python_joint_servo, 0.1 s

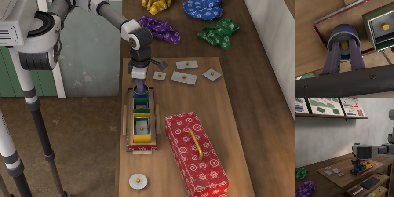R joints -87 94 97 136 92 83 -40, 554 110 77, 0 0 -100, -16 -99 0, 17. Torso joints 669. Base. Camera 553 -949 1037, 2 72 -69, 100 -2 0
arm.servo_j([-1.518, 1.636, 1.691, 2.377, 1.610, 1.440, -0.698])
arm.gripper.move(0.017)
torso.move(0.669)
base.move(0.000, 0.000, 0.000)

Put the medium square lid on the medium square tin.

arm.servo_j([-1.532, 1.677, 1.599, 2.358, 1.514, 1.475, -0.662])
